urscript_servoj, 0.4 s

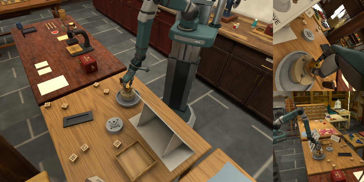R joints 29 57 114 -29 -15, 511 -245 132, -5 -15 -99, 95 -30 0, 13, tips 19 27 124, 15 65 126, 6 45 63. Torso joints 870. Base. Camera 1275 232 958, -63 -34 -70, -46 89 -1
servoj([0.5097, 1.0017, 1.9821, -0.5051, -0.2559])
rq_move(221)
set_thumb([0.019, 0.027, 0.124])
set_index([0.015, 0.065, 0.126])
set_middle([0.006, 0.045, 0.063])
set_torso([0.870])
set_base([0.000, 0.000, 0.0000])

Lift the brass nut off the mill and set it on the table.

servoj([0.4840, 1.0116, 2.0140, -0.6069, -0.5445])
rq_move(255)
set_thumb([0.014, 0.041, 0.120])
set_index([0.018, 0.047, 0.120])
set_middle([0.006, 0.045, 0.062])
set_base([0.000, 0.000, -0.0002])
